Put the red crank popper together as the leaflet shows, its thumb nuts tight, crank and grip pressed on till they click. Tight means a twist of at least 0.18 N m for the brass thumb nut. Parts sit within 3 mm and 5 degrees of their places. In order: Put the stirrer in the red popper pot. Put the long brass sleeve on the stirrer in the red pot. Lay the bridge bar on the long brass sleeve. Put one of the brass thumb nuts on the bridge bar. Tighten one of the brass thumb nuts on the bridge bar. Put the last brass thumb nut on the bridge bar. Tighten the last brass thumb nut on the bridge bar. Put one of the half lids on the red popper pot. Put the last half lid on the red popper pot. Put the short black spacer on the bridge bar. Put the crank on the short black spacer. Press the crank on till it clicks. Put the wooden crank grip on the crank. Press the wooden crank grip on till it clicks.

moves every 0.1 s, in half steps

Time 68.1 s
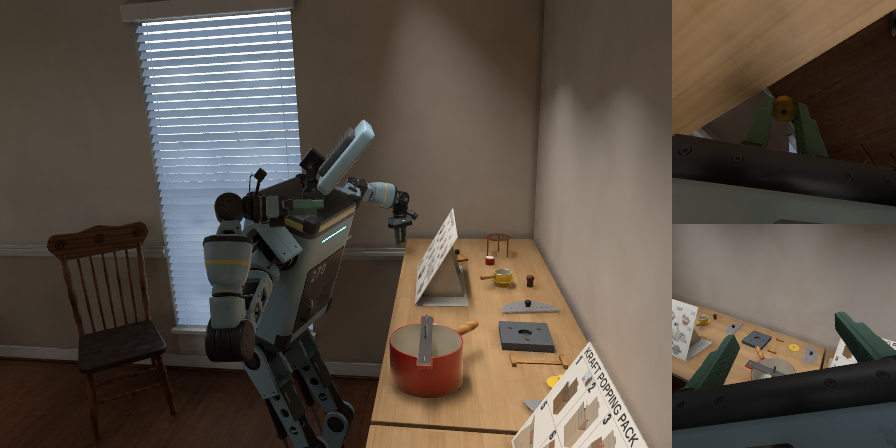C515 R484579572598508518520464409110e431645529 L563697856500600500418500443025e510619805

hold
L500466500
L500432500
L498410496
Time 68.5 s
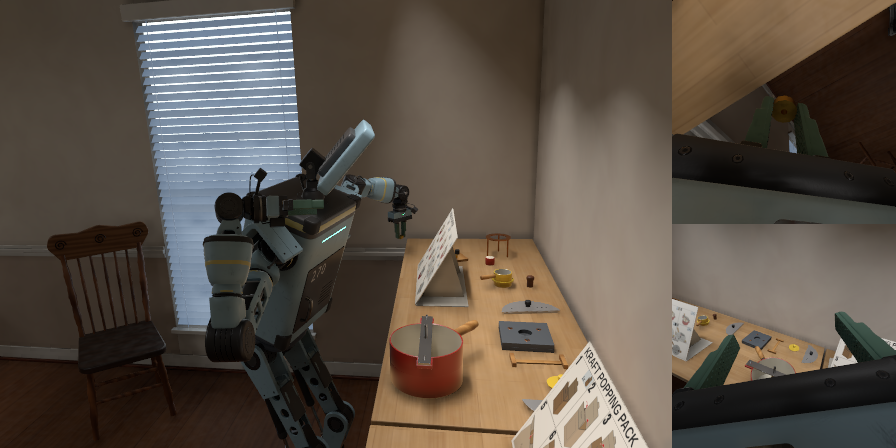C515 R484579572598508518520464409110e431645529 L563687856500600500418500443025e508616805

L498400488500498500500
L500402472500494500500e468462498
L504410452498490500500e464466498
L505428430498484500500
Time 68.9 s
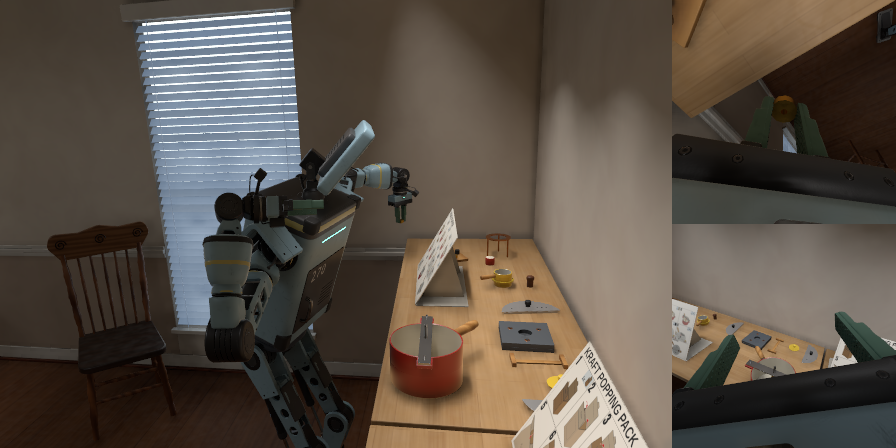C515 R484579572598508518520464409110e430645529 L564666848500600500421500439025e501608805

L505448414500480500500
L507472402498478500500
L507488396498478500500
L507498394498478502500
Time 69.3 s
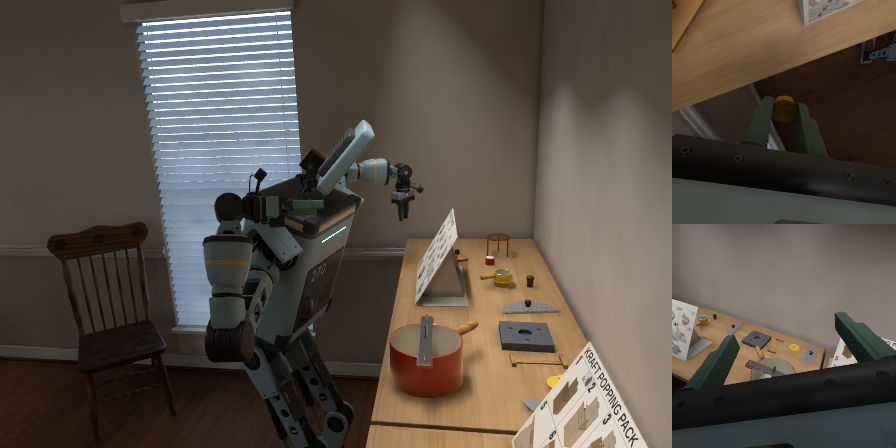C515 R484579572598508518520464409110e431645529 L565660827500600501432501427025e492600804

L507500392498476502500e482486494
L509500392498476500500e488490496
L509500392498476500500e496488496
L507502392498476500500e504488496
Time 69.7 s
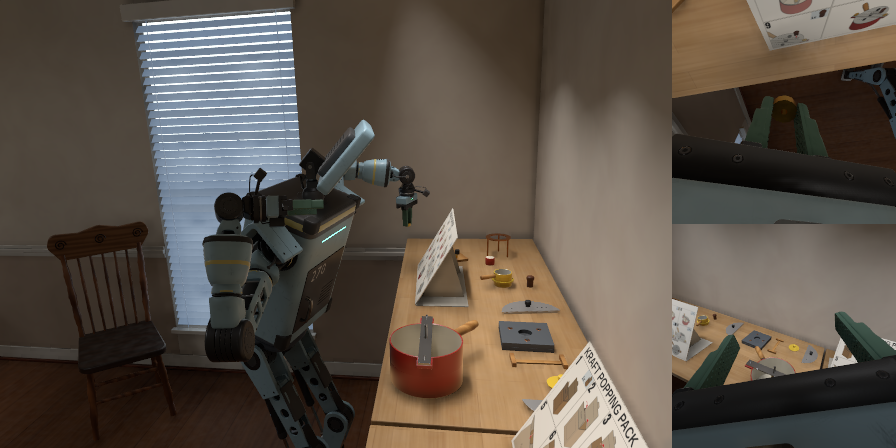C515 R484579572598508518520464409110e431645529 L566660803500600501446500416025e490597802

L509502392498478500500e512490498
L509500394498478500500e520492498
L509500394498476500500e526494500
L509502392498476500500e536500500
